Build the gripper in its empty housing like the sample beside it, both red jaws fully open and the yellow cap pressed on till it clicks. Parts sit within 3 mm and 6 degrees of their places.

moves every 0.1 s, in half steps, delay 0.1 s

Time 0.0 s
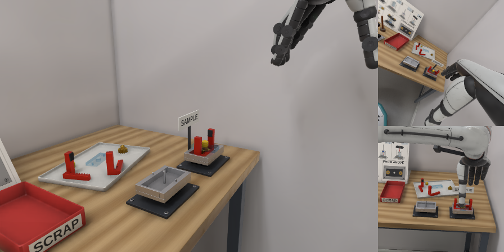C516 R561502375500600501424500565137t521485675i530648677m506649678r482650673l460647646e561437259

hold
Ri499500500m500498500
Ri497500500m500473498r500485502l500497502
Ri494500500m501437479r501441491l502469509
Ri493500499m502425446r502417458l509424494
Rm503449440r503434425l510416453
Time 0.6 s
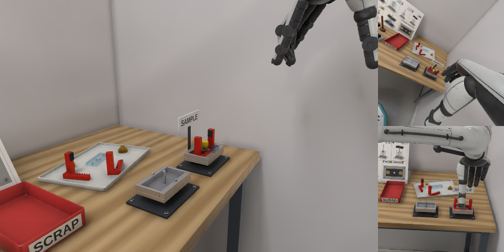C516 R561502375500600501424500565116t521484675i525648677m506596664r483603669l462623654e561437259

Rm502481460r502473437l506450436
Rm501496486r501496470l501489454
Rm500499491l500502481
Ri500501500r500500497l501501494
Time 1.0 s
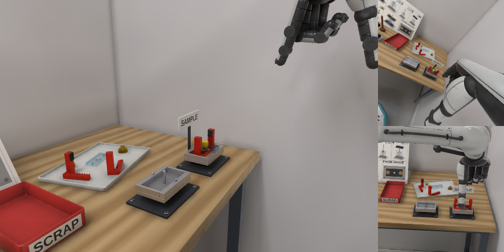C516 R561502375500600501424500565097t521484675i522643678m509562611r485557596l469554590e561437259

R492502501t500506501i500496500l501501496
R480504502t500511501i500490500
R464510505t500514501i500488500
R447514509500498500500t500513500i500489500
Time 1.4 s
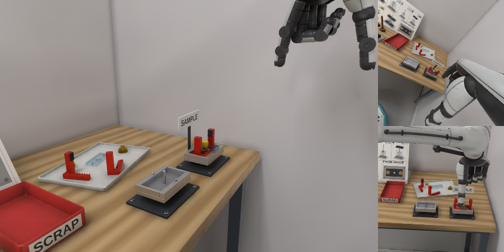C516 R558503376500600500424500565084t522493676i522635678m509562605r485557593l470556585e561437258

R433518510500496500500t500512500i500488500
R423520511502494500500t500512500i500489500
R417522511502492502500t500512500i500489500
R413522514502490502500t500511500i500488493
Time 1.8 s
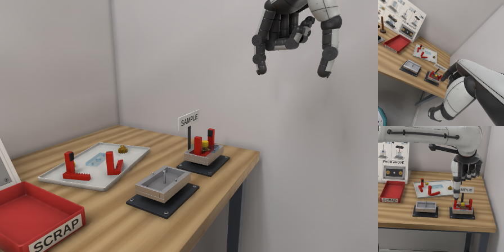C516 R543507378501600500422501562060t522510677i522620678m509562605r485557593l470556585e564437260

R415522513502490502500t500509498i500488488
R417522511502490502500t500509492i501489480
R417522511502490502500t501510484i502490486
R415522511502490504500t500506488i502490493
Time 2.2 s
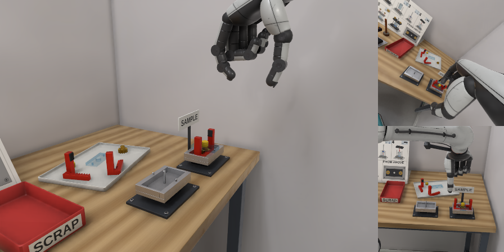C516 R524512381502600500417502556037t522524671i523602660m509562605r485557593l470556585e566436266

R415522513502488504500t500504491i501492499
R415522513502488504500t501507492
R415522511502488504500t502511494
R417522511502488502500t502510496
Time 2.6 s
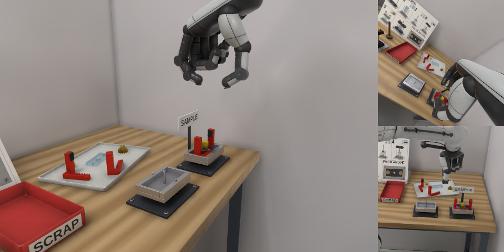C516 R506517384501600500413501548023t523533656i524593657m509562605r485557593l470556585e564436276

R415522513500488502500t499498502i500496499
R417522513500490504500t500503497i502491496m500500496r500501497l500500497
R417522511502488504500t500503499i500500499m500500501r500500501l501500500
R417520511502488504500t501506498i500498499m500501500r501500500l501500499
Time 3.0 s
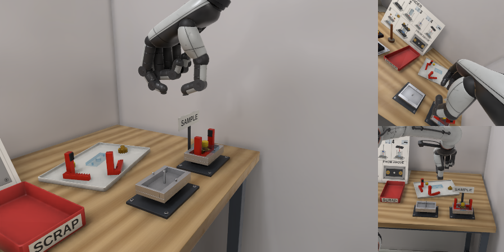C516 R487523386502600499409502540014t524539654i525587655m509561603r486557592l469556583e558438287

R415522513502488504500t501501501i499504502m500501502r500500502l500500502
R417524513502490504500m500500501l500500501
R417524513500490504500
R417522513500488504500
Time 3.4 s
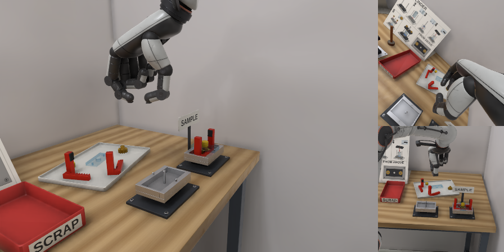C516 R468528389501600500405501532014t525542655i525591656m509562605r486557594l470556585e549442299

R419524513502490502500
R419524511502490502500
R419526511502490504500
R417528513502492504500
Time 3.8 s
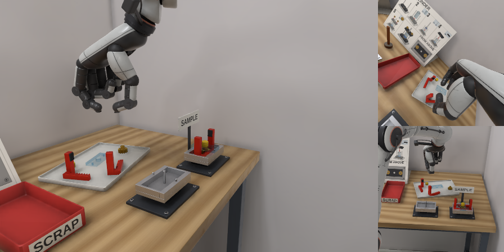C516 R449534392502600499403502524014t525542655i525592657m509562605r486557594l470556585e538448309

R425528511500494504500
R431526510500494504500
R445524509502496504500
R458522506
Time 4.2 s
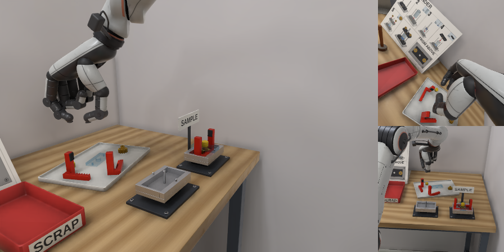C516 R433540394501600499402502519014t525542655i525592657m509562605r486557594l470556585e529457316

R476518504
R486516503
R494512501
hold
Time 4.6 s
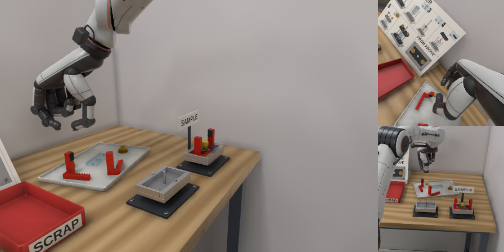C516 R428545395501600500402501518014t525542655i525592657m509562605r486557594l470556585e526459318

hold
hold
hold
hold
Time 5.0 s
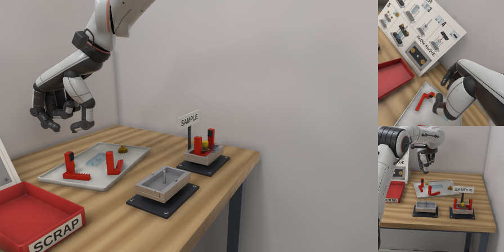C516 R427545395500600500402500519014t525542655i525592657m509562605r486557594l470556585e526459318

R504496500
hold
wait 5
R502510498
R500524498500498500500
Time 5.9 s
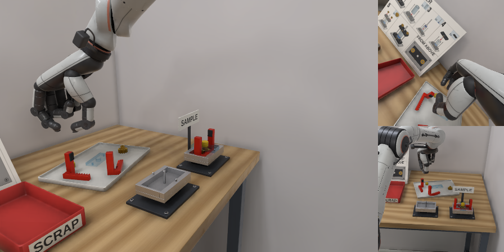C516 R428545395500600500402500519014t525542655i525592657m509562605r486557594l470556585e526459318

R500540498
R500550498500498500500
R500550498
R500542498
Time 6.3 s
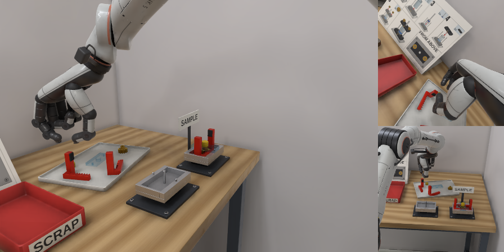C516 R427555395501600499401501517014t525542655i525592657m509562605r486557594l470556585e524462320

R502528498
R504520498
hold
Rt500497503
